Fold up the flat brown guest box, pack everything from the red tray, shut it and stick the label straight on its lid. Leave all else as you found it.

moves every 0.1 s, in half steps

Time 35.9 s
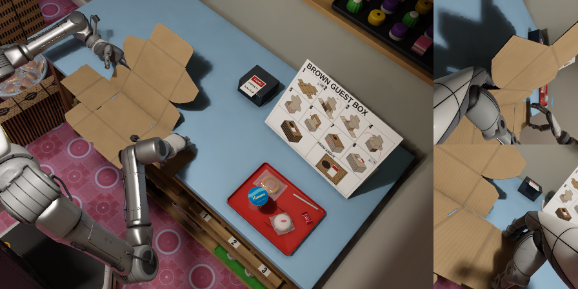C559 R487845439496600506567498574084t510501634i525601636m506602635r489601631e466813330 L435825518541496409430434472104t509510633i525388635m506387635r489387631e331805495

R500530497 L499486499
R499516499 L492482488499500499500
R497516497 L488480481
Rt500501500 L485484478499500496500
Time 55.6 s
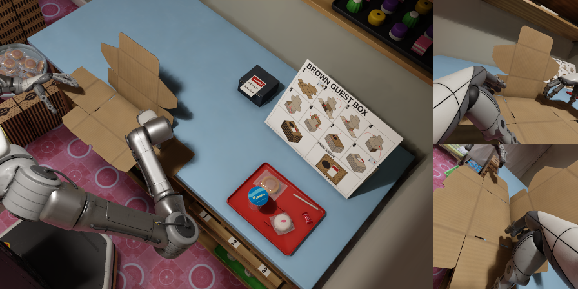C559 R465838457510599511448496585104t509490633i525611635m507612635r489613632e495787346 L387831483578554468445532423104t509510633i525388635m506387635r489386631e273818418

R491500531500464494500 L493530449533494488500
R491498531500466494500 L491530450533494488500
R492496518500478497500 L491526459529494489500
L491524464523496492500e448468530
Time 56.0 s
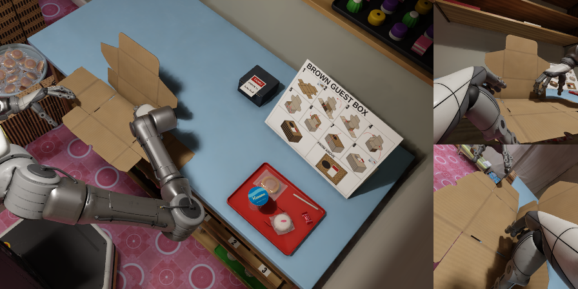C559 R464839462511599513429498571104t509490633i525611635m507612635r489613632e498781355 L386837474583553485453554430104t509510633i525388635m506387635r489386631e265812411

L491524467521498494500e455472537
L488530464524496494500
L485532461530496491500
L486532456533498488500e599524360
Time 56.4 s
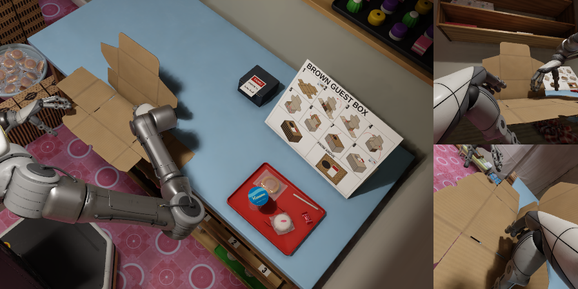C559 R464839463511599513429498571104t509490633i525611635m507612635r489613632e498781355 L384843468586551498458568440104t509510633i525388635m506387635r489386631e268811399

L486536456534498487500e582514406
R500500500 L484540460534500484500e564510445
L484542463534500484500e549512470
L490544466534500487500e540516493
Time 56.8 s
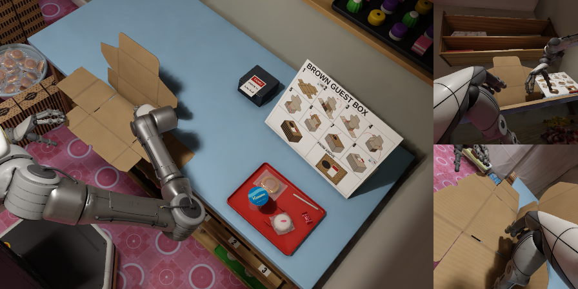C559 R464839462510599513429498571104t509490633i525611635m507612635r489613632e498781355 L381851459591540511467585459104t509510633i525388635m506387635r489386631e282813384

L494546467534500487500e541522505
L502548470534502487500
L509550475534502487500e547532530
L520552481534502487500e537536551
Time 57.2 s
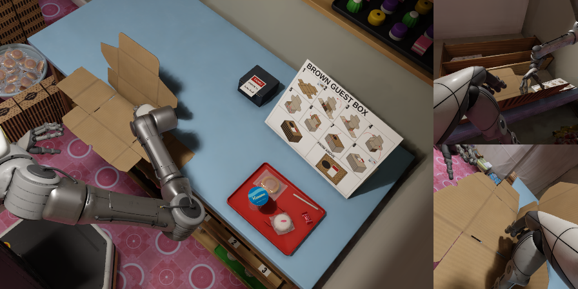C559 R464839462510599513429498571104t509490633i525611635m507612635r489613632e498780355 L382861453594527521476595482104t509510633i525388635m506387635r489386631e292818386

L529554487534502487500e544540561
L543558490536502488500e555542572
L554558493536500488500e561542585
L544540497524500491500e546530569
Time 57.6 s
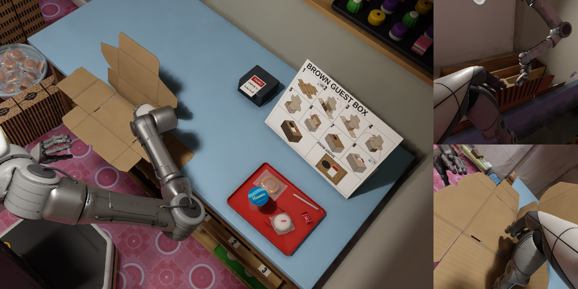C559 R464839462510599513429498571104t509490633i525611635m507612635r489613632e498781355 L390872452595511528486599507104t509510633i525388635m506387635r489386631e303827401

L520516501
hold
hold
L499498499501502501500
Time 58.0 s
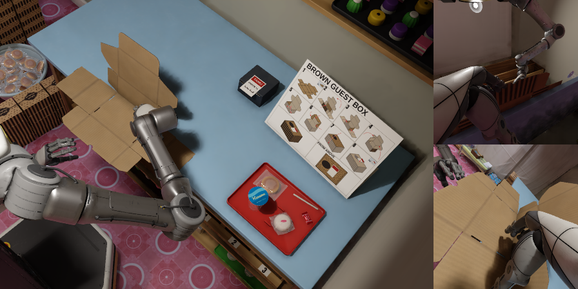C559 R464839462510599513429498571104t509490633i525611635m507612635r489613632e498781355 L393874452596509528488599511104t509510633i525388635m506387635r489386631e305828405

hold
L499500499
Ri498502499m499490500r500496500 L499500499
Ri495502499m498463491r499474498
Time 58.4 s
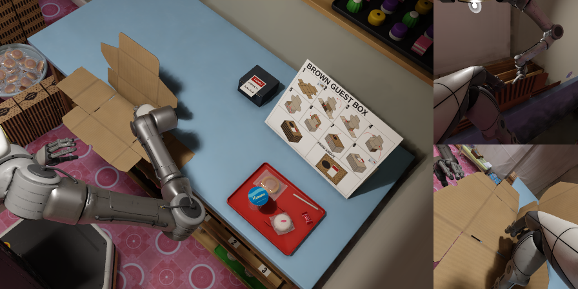C559 R464839462510599513429498571104t509490633i524610635m506610635r489612632e498781355 L393875451596509527487598512104t509510633i525388635m506387635r489386631e305828405

Ri493502499m499442467r499439477
Ri494502499m501450450r500438450
Rr502463446
Rm501493482r502491464
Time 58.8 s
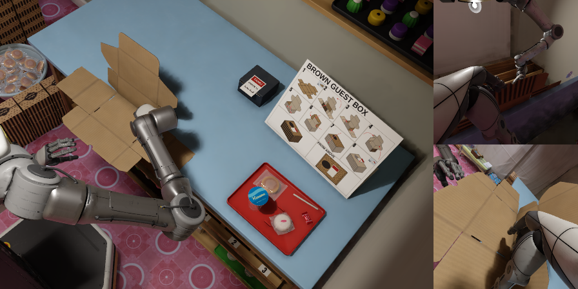C559 R464839462510599513429498571074t509490633i517612635m506548588r489543585e498781355 L393874451596509527487598512104t509510633i525388635m506387635r489386631e305828405

Rm501498493
Rm500500495
Rm500500496r500500499 Lt500499500i500499499
Lt502487504i500490496m500495500r500499500
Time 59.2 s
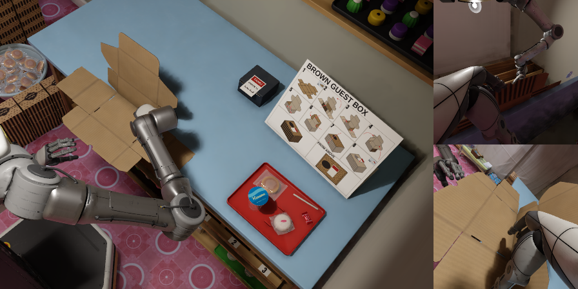C559 R464839462510599513429498571073t509490633i516612634m506547581r490543572e498781355 L393874451596509527487598512104t509510633i525388635m506387635r489386631e305828405

Lt508448504i501478489m500482497r499490497
Lt515414489i503463477m499467490r497479493
Lt519404465i503466474m498459479r494467482
Lt514435465i502480483m498468479r494473482
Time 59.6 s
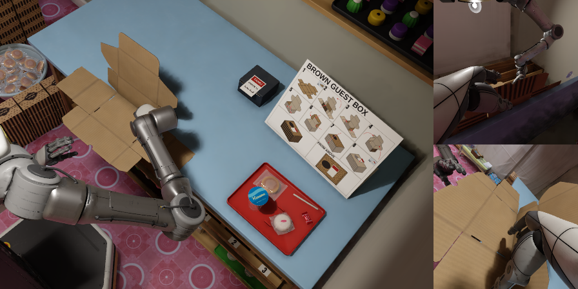C559 R464839462510599513429498571073t509490633i516612634m506547580r489543571e498781355 L393874451596509527487598512058t523428626i527355615m505353625r485364623e305828405

Li501493492m499484487r496484487
Lt502494494i501497496m500497497r498491491
Lt500502501i501504504m500516512r499500499
Lt499504501i502516514m500571523r502538520
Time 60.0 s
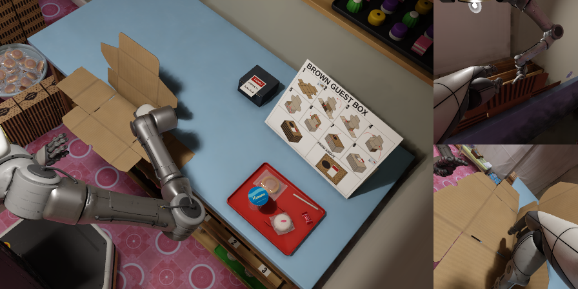C559 R464839462510599513429498571073t509490633i516612634m506547580r489543571e498781355 L393874451596509527487598512038t530399604i529347607m505341616r481347608e305828405

Lt498511500i503523519m501611488r506595509
Lt498512498i502525516m501594447r508605461
Lt498512498i501517510m501545437r506566434
Li500511505
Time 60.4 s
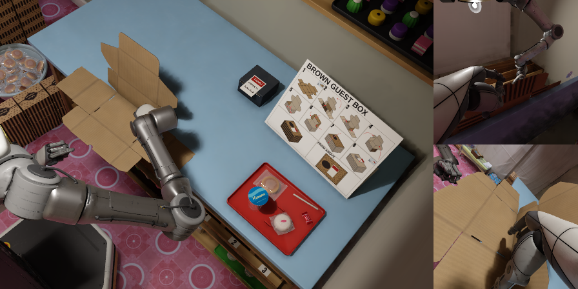C559 R464839462510599513429498571073t509490633i516612634m506547580r489543571e498781355 L393875451596509527487598512000t528411602i531376629m506456581r489460582e305828405

Lt500503498
Lt500502500m500501496
R501504504 L508498503m500500498
R514522517 L534494515m500500498
